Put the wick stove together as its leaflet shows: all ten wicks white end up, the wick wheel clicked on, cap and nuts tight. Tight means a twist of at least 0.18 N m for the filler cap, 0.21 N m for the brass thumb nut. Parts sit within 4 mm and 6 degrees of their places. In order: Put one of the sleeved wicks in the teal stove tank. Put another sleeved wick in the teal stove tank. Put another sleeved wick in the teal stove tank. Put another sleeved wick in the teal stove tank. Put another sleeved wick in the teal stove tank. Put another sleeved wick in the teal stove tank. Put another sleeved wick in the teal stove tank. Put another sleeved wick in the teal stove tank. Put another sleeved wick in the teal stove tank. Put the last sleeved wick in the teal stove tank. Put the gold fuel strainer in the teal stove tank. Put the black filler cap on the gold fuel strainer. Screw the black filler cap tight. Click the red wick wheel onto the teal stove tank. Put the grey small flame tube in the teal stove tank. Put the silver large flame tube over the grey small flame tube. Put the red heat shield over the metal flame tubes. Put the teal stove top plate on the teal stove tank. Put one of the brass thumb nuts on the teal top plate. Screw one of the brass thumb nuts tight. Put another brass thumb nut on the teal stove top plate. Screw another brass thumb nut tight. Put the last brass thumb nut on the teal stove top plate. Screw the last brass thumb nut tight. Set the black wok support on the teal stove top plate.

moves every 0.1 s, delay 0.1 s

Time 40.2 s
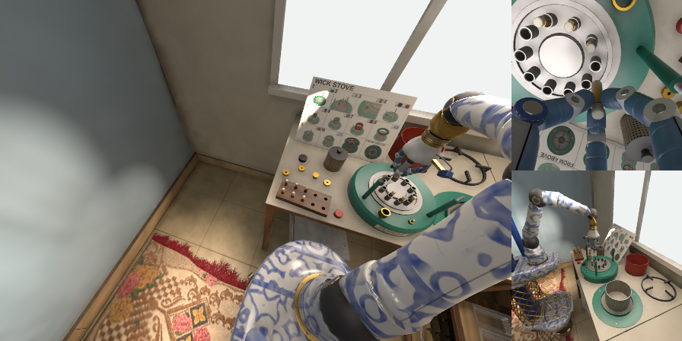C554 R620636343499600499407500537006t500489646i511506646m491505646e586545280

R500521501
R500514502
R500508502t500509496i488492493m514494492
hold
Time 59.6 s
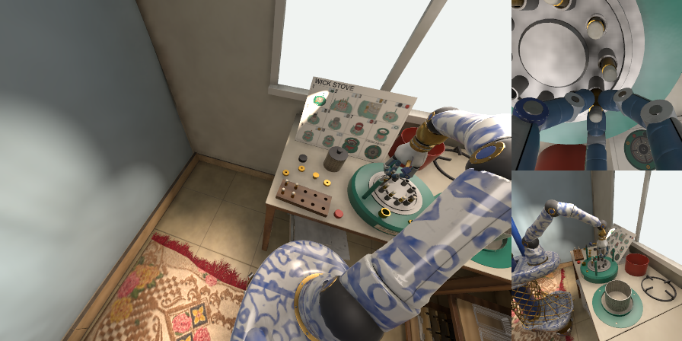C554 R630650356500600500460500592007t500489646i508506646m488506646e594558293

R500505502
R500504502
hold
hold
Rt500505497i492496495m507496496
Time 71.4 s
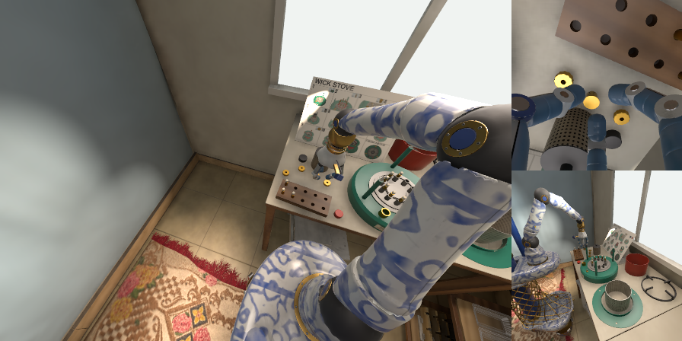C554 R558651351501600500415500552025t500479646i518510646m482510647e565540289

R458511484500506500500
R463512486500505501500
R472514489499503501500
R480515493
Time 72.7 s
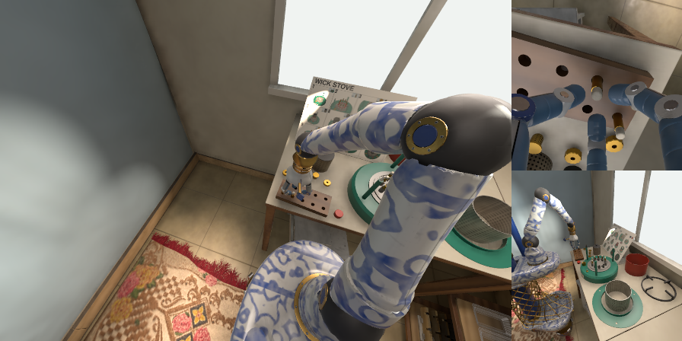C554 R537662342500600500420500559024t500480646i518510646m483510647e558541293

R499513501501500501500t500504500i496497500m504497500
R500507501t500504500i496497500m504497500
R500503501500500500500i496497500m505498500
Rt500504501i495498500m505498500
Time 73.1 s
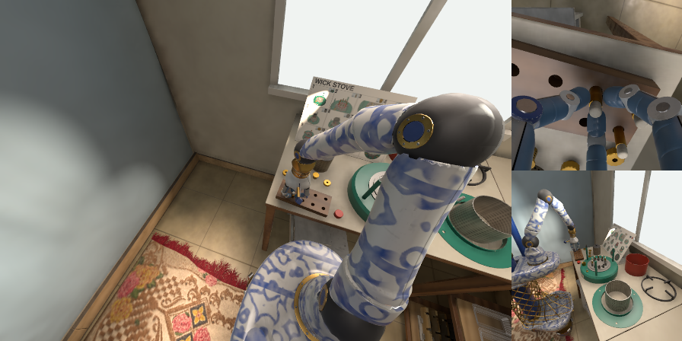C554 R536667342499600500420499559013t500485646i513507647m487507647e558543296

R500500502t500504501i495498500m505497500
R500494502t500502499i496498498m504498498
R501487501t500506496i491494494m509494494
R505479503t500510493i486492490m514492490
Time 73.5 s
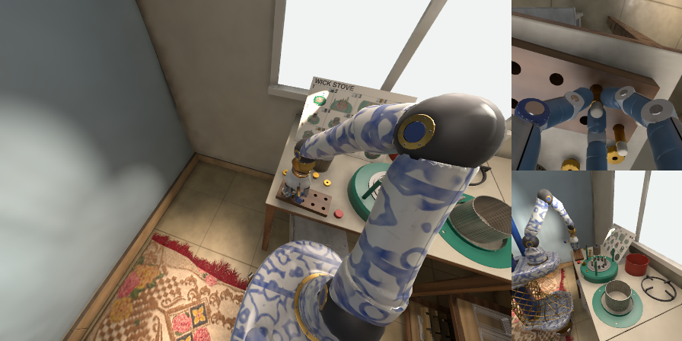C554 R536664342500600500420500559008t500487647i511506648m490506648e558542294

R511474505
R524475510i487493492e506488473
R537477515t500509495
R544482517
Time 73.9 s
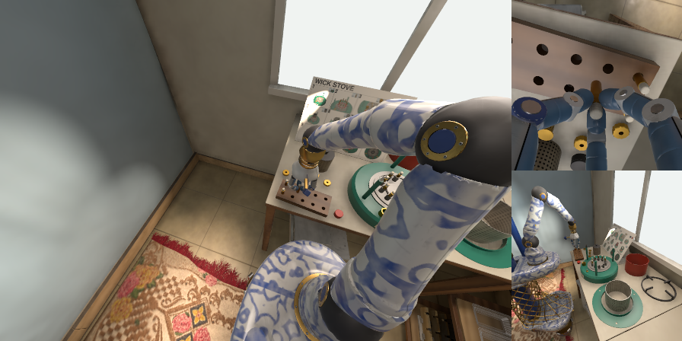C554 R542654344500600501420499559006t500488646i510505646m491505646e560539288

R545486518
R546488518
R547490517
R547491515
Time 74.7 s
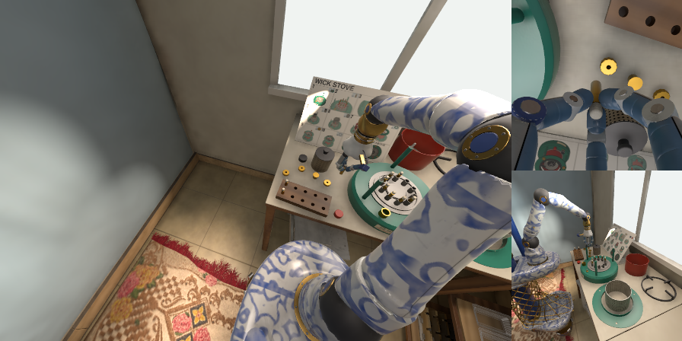C554 R584641357499600500419499559006t500488646i510505646m491505646e575543287

R550490502
R549490499
R549491497
R549491495
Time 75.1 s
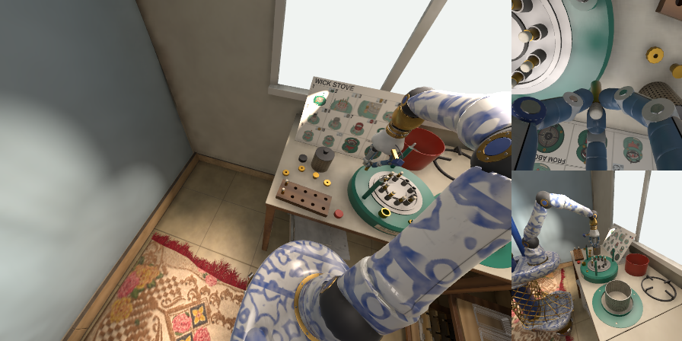C554 R609635357499600501419499559006t500488646i510505646m491505646e585548287

R549492493
R549495492499500499500
R549500492e518508492
R544508493
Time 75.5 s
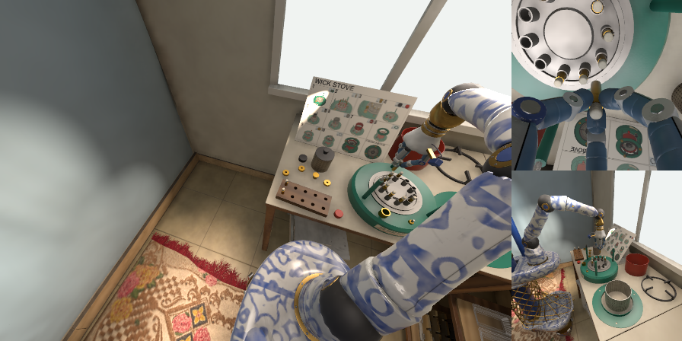C554 R628632354499600500419499559006t500488646i510505646m491505646e591552287

R536516494
R523522498
R512524500
R504519501
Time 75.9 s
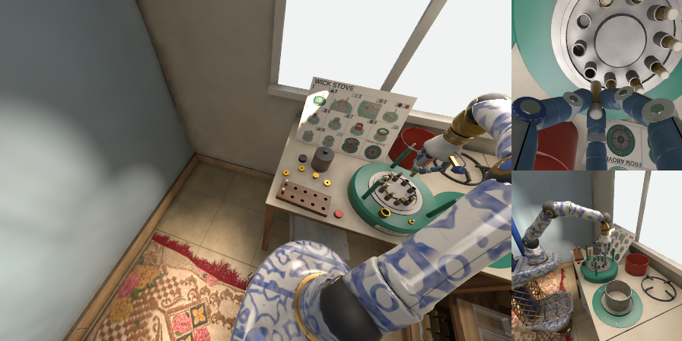C554 R644639351499600500419500559006t500488646i510505646m491505646e601561288

R501513502i488492492m512493492
R500507502
hold
hold
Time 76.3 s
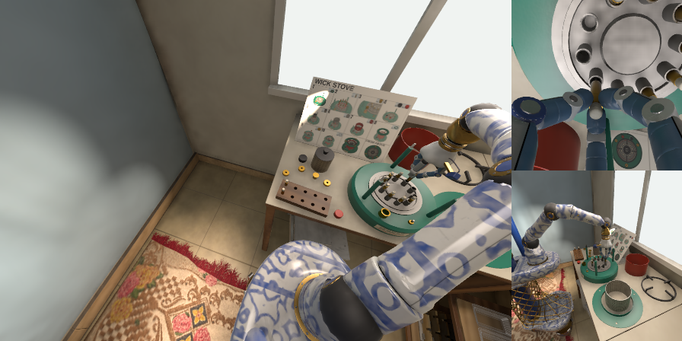C554 R645644351500600500419500559006t500487646i510505646m491505646e601561289

hold
R500503501
R500504501
R500505501
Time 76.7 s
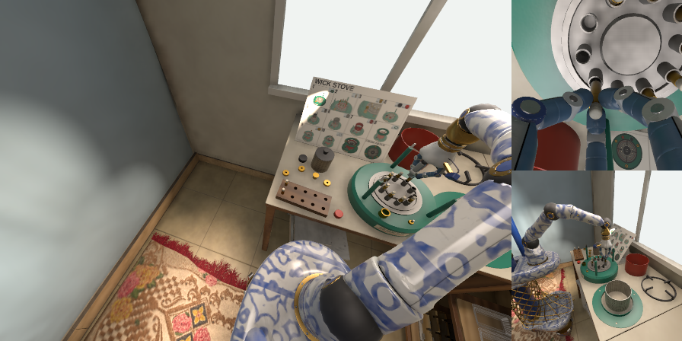C554 R645644351500600500419500559006t500487646i510505646m491505646e601561289

R500505501
R501506502
R501506502
R500506502t500510495i488493493m511493493
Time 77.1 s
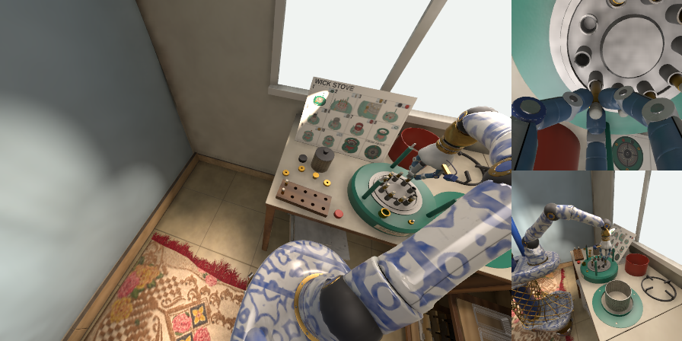C554 R645646351500600500419500559006t500487646i510505646m491505646e602562289

R500506501
R500506501
R500506502
R500505502
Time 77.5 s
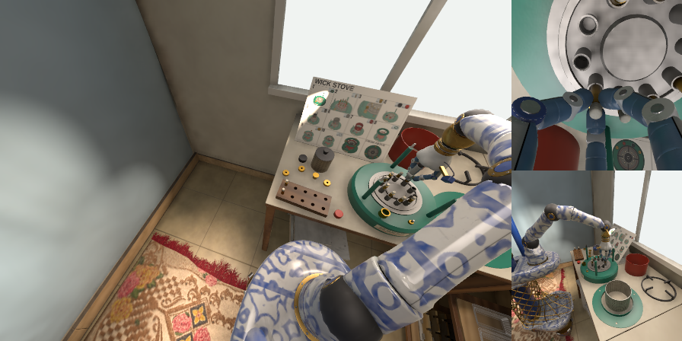C554 R645648351500600500419500559006t500487646i510505646m491504646e602562289

R500505501
R500506501
R501506502
R501506502
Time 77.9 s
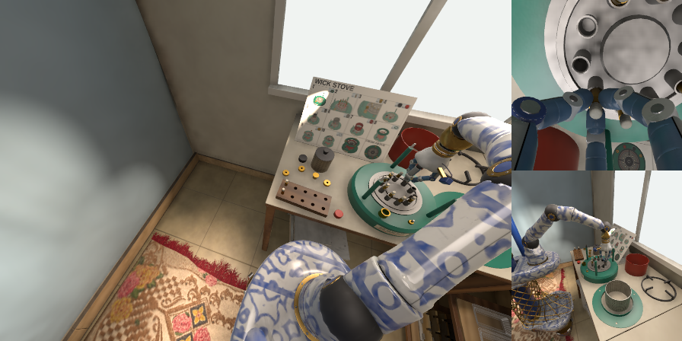C554 R645650351500600500419500559006t500487646i510505646m491504646e603563289

R500506502
hold
R500502501
hold
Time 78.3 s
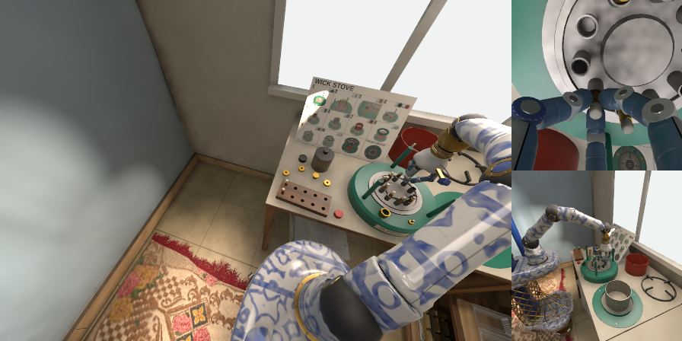C554 R645652351500600500419500559006t500487646i510505646m491504646e603564290

hold
Rt500508496i492494495m509495495
R500500502t500503499i497498499m503498499
Rt500499500i501500500m499500500
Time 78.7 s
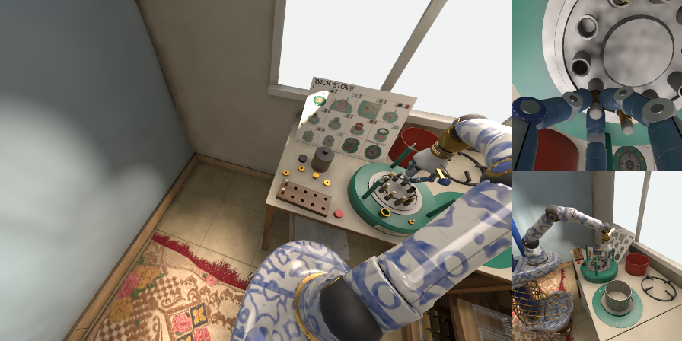C554 R645651351500600500419500559007t500487646i510505646m490505646e603563289

R500500502t500499500i501501500m499501500
R500495501t500498499i501501499m498501499
R500487501t500498499i502501499
R496478503t500494500i506503500m494504500
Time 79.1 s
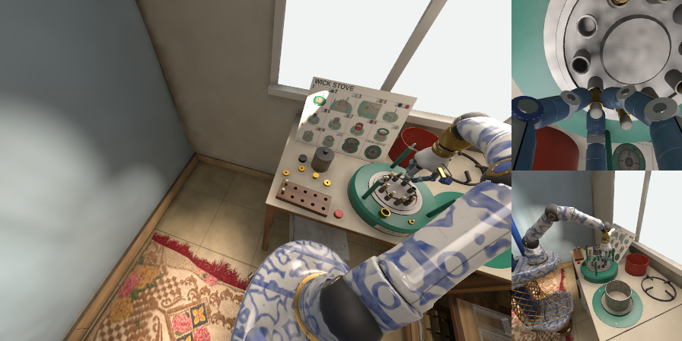C554 R645649351500600500419500559011t500485646i512506646m489506646e602563289

R490473505t500494501i506504501m494504501
R475477510t500496501
R461483514
R455492517i501501500m498501500
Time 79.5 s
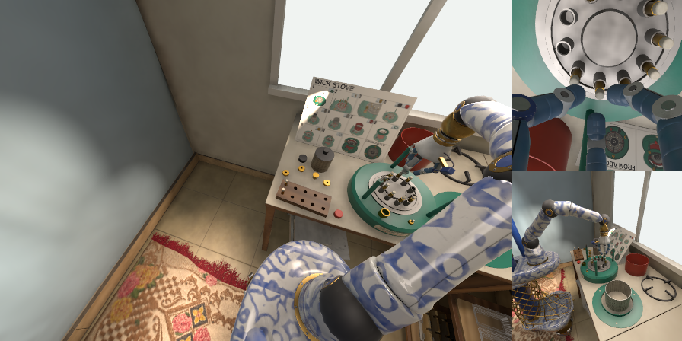C554 R634638354500600500419500559024t500480646i517510647m483509647e595555288

R453501517m499501500
R452507517
R452509516
R452510515
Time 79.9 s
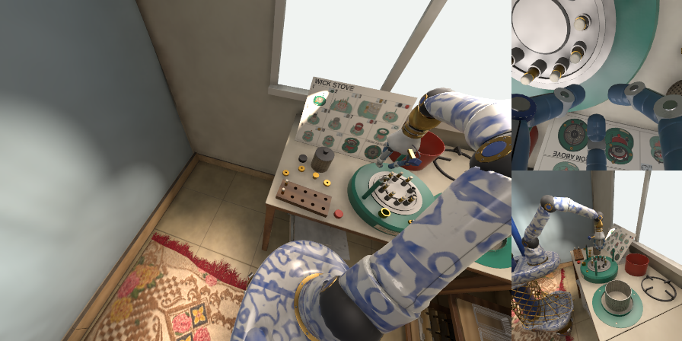C554 R612639361500600500419500559025t500479647i518510647m482510647e587551291

R452510513
R451510510
R450510507
R450510505e481488494
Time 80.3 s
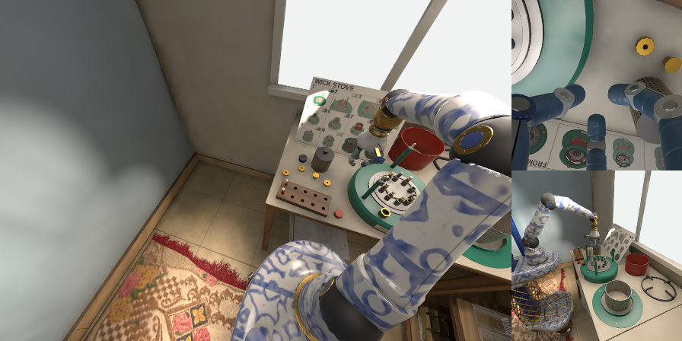C554 R590643364500600500420500559025t500479647i518510647m482510647e579548294

R450511502e482488493
R450511500
R449510498
R450510495
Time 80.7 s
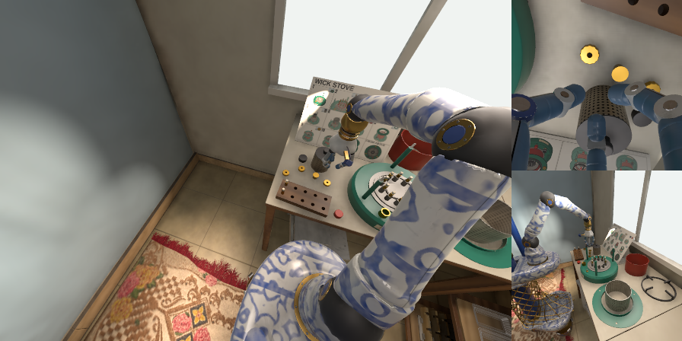C554 R571647364500600500420501559025t500479647i518510647m482510647e573547295

R451511493
R452511492501500500500
R452512492
R455512492500500501500
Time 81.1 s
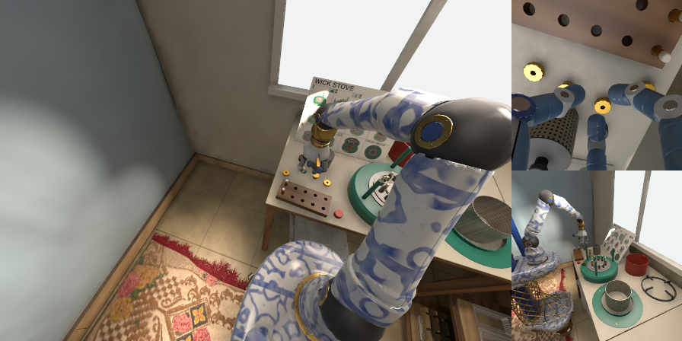C554 R546652359501600501420501559025t500479647i518510647m482510647e563544297

R461513494
R469514495
R478515497
R489514499
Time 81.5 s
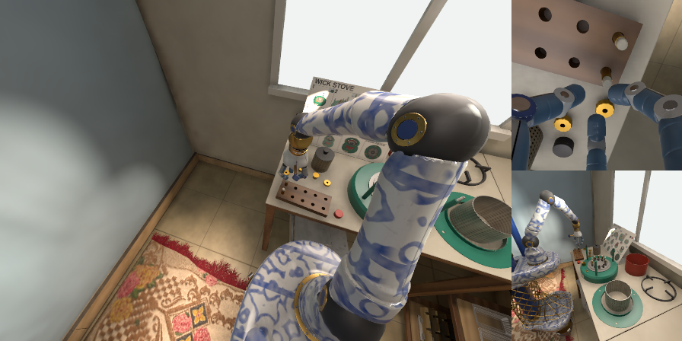C554 R532657356501600500420500560025t500479647i518510647m482510647e557545300

R497512501
R499507502
R499503502
hold
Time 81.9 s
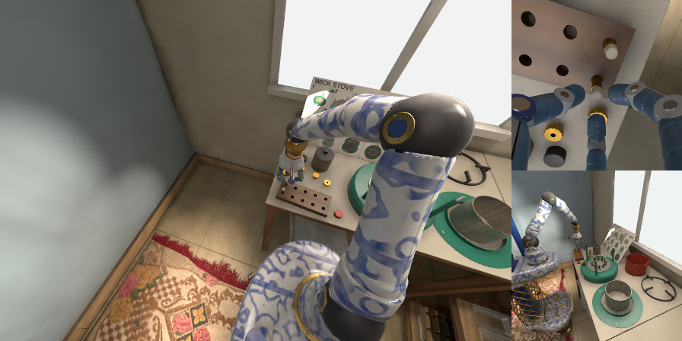C554 R531660356500600500420500559025t500479647i518510647m482510647e557547302

R500502501
R500503501t500503500i497499500m502499500
R500510501t500505500i496498500m504498500
R500517501i496498500
R500517501t500505500i496497500m504498500
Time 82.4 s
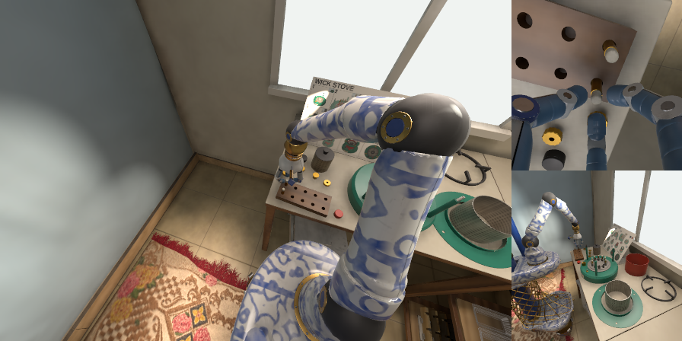C554 R531664356500600500420500560018t500483647i515509647m485509647e557548304

R500513501t500505500i496497500m504498500
R499507501t500505500i496497500m504498500
Rt500505500i495497500m505497500
R500502502t500505500i495497500m505497500
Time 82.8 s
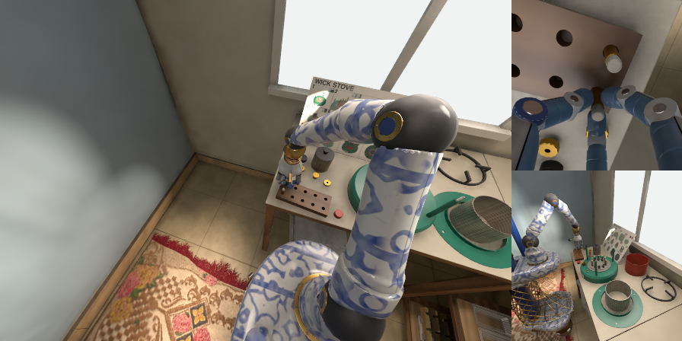C554 R531667356500600500420500559009t500488647i511506647m488507647e557549305

R500501502t500503498i495498497m504498497
R500494501t500506496i490495494m509495494
R501486501t500510493i486492490m514492490
R504477502499501500500
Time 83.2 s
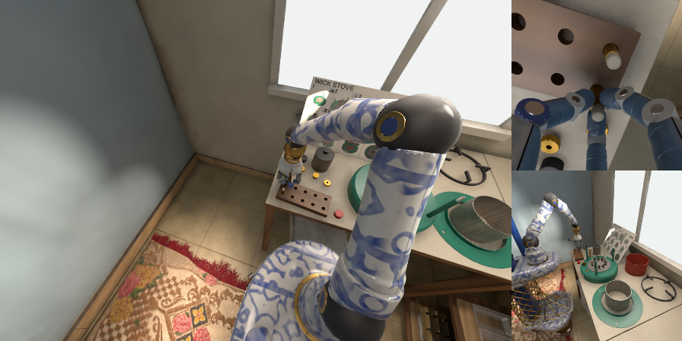C554 R531663356500600501420500560007t500490646i510506647m489506646e557548303

R509470503m513493492
R523467504500503500500
R538469506500506500500
R551475508499508500500
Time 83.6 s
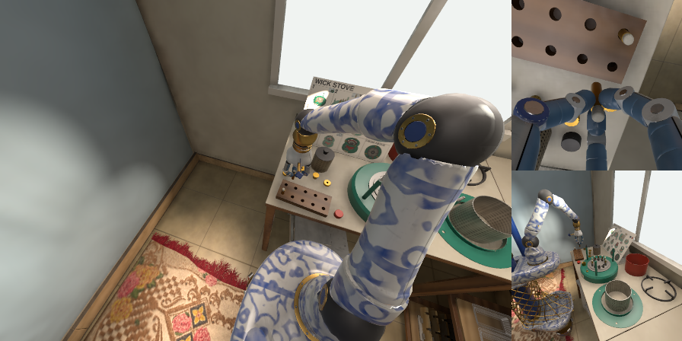C554 R541649357500600500423500564006t500490646i510505646m489506646e560542295

R558481510499508500500
R561487509500508500500
R562490508500507500500
R562491505499507499500
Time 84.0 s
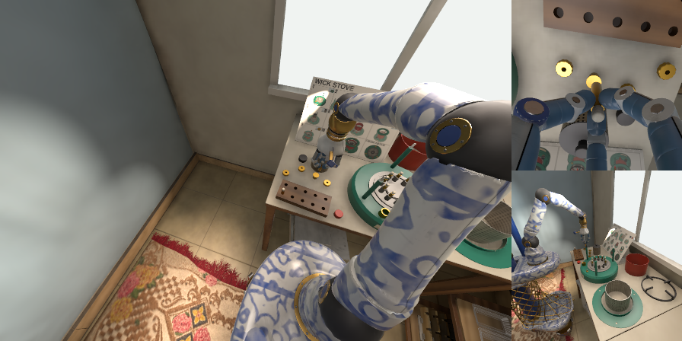C554 R568641361499600500431499572006t500490646i510505646m489506646e568542291

R563491501499508499500e517499487
R563490497500508499500
R562491494500508499500
R561491491500508499500
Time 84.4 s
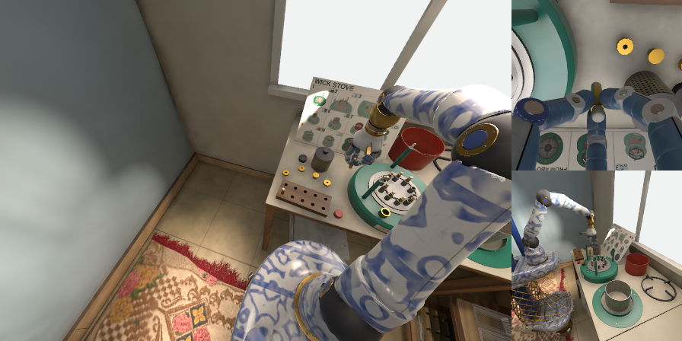C554 R593637360500600500439500579006t500490646i510505646m489506646e575544290

R561491487500508500500
R560491483500508500500
R559492481500508499500
R557496480500507499500
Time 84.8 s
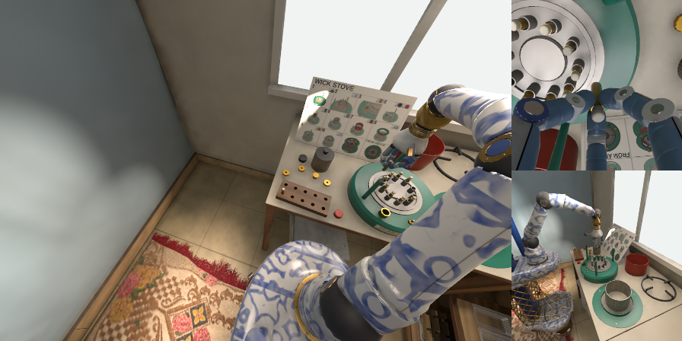C554 R623632352499600500451500587006t500490646i510505646m489506646e586548286

R555500480500507499500
R547509483499506499500
R537517487499505499500
R523522493500503499500
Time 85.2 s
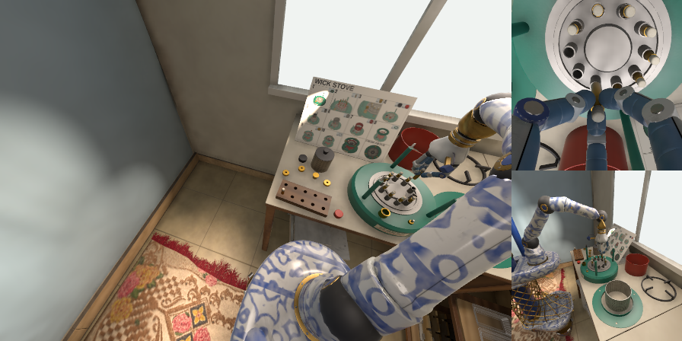C554 R644635344500600499459500591006t500490646i510505646m489506646e595554286

R512524497
R505520500500501500500
R501514501
R500507502
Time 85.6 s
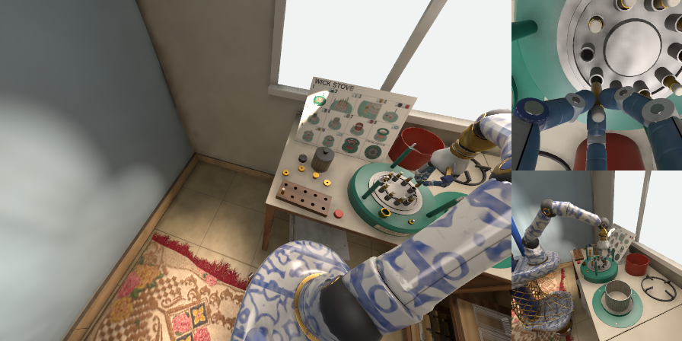C554 R648643343499600500461500592006t500490646i510505646m489506646e598557286

R500503502500500499500
hold
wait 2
R500502501
R499504501
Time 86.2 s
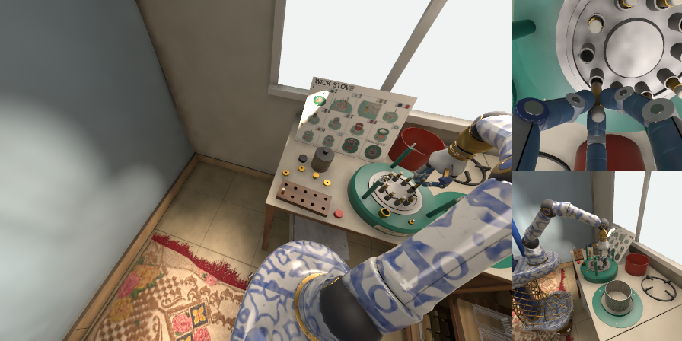C554 R648644343500600500461500592006t500490646i510505646m489506646e598557287

R499505501
R500506501
R500506501
R500506501
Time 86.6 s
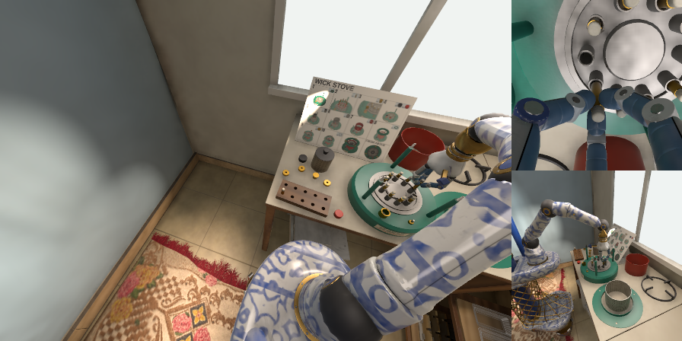C554 R647645343500600500461500592006t500490646i510505646m489506646e598557287

R501506502
R501506502
R500506501
R500506501
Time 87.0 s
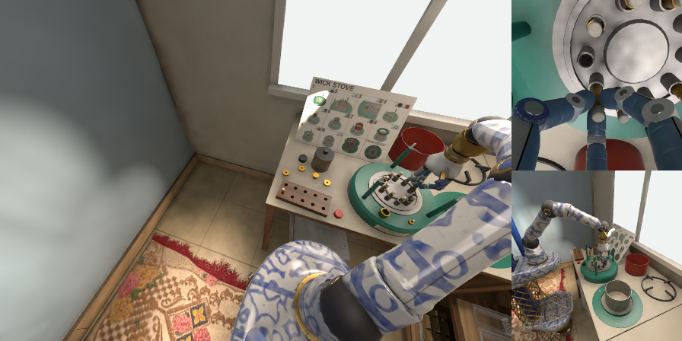C554 R647648343500600500461500592006t500490646i510505646m489506646e599558287

R500506502
R500506502
R500506501
R500506501
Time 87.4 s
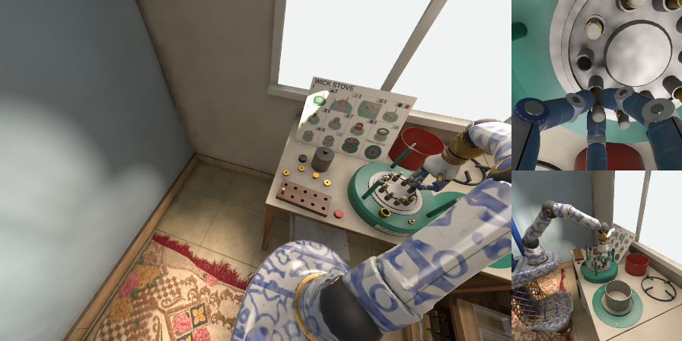C554 R647649343500600500461500592006t500490646i510505646m489506646e599559287

R500506501
R500505502
R500504502
hold
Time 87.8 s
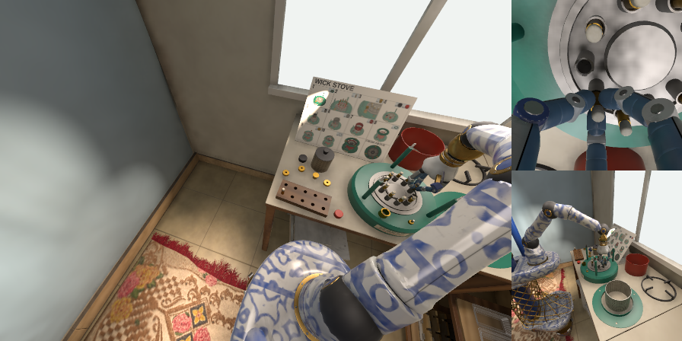C554 R647651343500600500461500592006t500490646i510505646m489506646e600559288

hold
hold
R500501501t500505498i493497496m507497497
R500500501t500501500i499500500m501500500
Rt500499500i501500500m499500500
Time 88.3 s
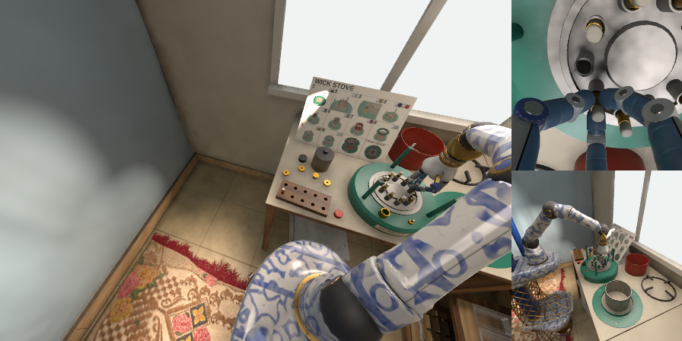C554 R647652343500600500461500592007t500489646i510505646m489506646e600559288

R500500502t500498500i501501500m499501500
R500494502t500498499i502501499m498501499
R500486502t500497499i502501499
R498476502t500493500i506504500m494504500
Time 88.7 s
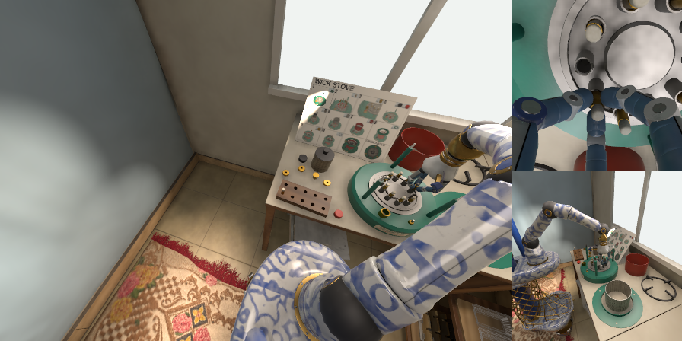C554 R647649343500600500461500592012t500487646i512506646m487507646e599558287

R494468503m495503501
R482462507t500495501m496503501
R468462511e475474486
R453471515
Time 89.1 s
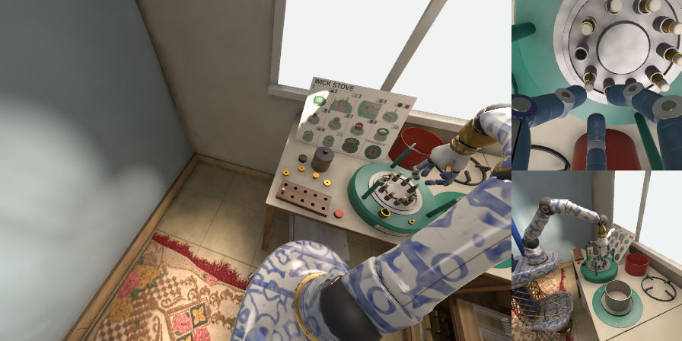C554 R641634344501600500461500592024t500480646i517510646m482510647e592551284

R444483517t500499500
R439493519500500501500
R437499519
R436502516
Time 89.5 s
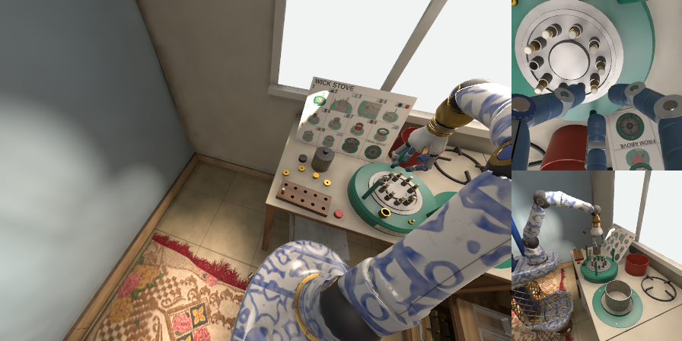C554 R616626351501600500461500592025t500479646i518510647m482510647e579543284

R435504513
R435504509
R436503506
R436503502
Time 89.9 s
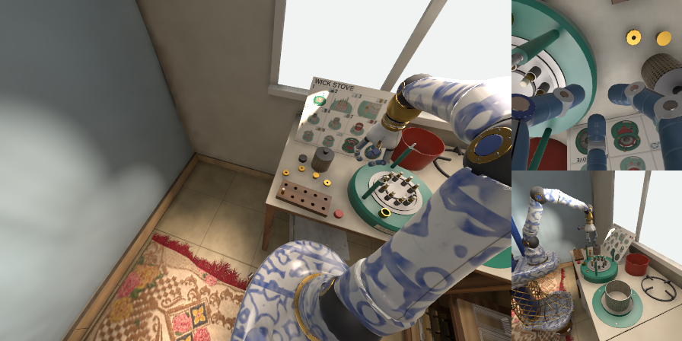C554 R587627355501600500461500592025t500479646i518510647m482510647e568538283

R435504498
R436504494
R436505492
R438511490500499501500
